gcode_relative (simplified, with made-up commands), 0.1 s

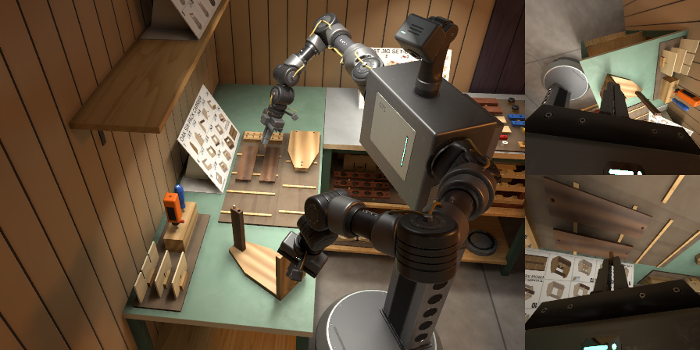R 350 -554 157, 37 5 -93, -13 99 0, 6. L 499 223 307, 20 -23 -95, 63 -72 31, 0. Base. Camera 745 919 1264, -19 -74 -65, -96 27 -3

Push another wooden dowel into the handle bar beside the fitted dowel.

T1 G91 G1 X10.0 Y20.7 Z8.1 A-0.2 B-0.1 C3.9 S0.0
T2 G91 G1 X0.0 Y0.0 Z0.0 A0.0 B0.0 C0.0 S5.0
